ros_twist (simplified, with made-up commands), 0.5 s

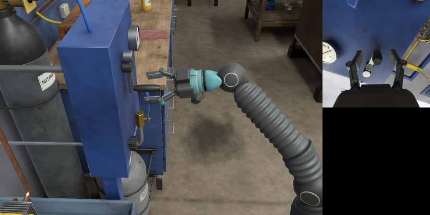R 598 28 1239, 93 29 -22, -36 83 -43, 70. Camera 242 635 1711, 37 -70 -61, -89 -45 -3

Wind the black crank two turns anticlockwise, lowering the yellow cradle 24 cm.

twist: {linear: {x: 0.000, y: 0.000, z: -0.001}, angular: {x: 0.00, y: 0.00, z: 0.00}}
gripper: {position: 0.001}
